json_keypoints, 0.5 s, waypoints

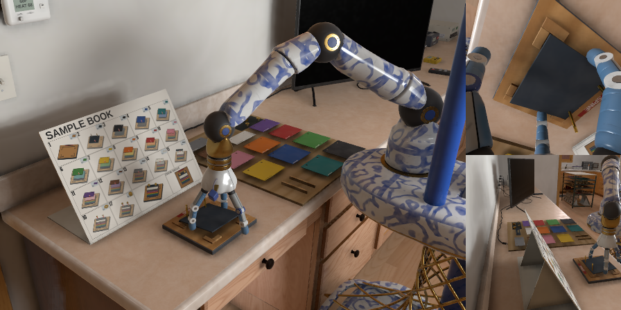R 362 474 798, -3 5 -100, 100 4 -2, 134, tips 0 -82 147, 64 33 148, -63 33 149. Base. Camera -313 1235 1492, 57 -69 -45, -77 -64 1
{"arm": {"points": [365.1, 468.7, 918.2, 284.8, 471.1, 800.2, 438.9, 477.4, 796.4], "thumb": [0.0, -81.9, 146.6], "index": [63.7, 33.3, 148.5], "middle": [-63.4, 33.3, 148.6]}, "base": [0.0, 0.0, 0.000]}

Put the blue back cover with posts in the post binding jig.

{"arm": {"points": [368.2, 470.9, 913.7, 295.1, 469.2, 795.8, 434.1, 474.8, 791.7], "thumb": [0.0, -81.8, 146.7], "index": [50.9, 31.0, 150.5], "middle": [-50.4, 31.3, 150.7]}, "base": [0.0, -0.2, -0.001]}
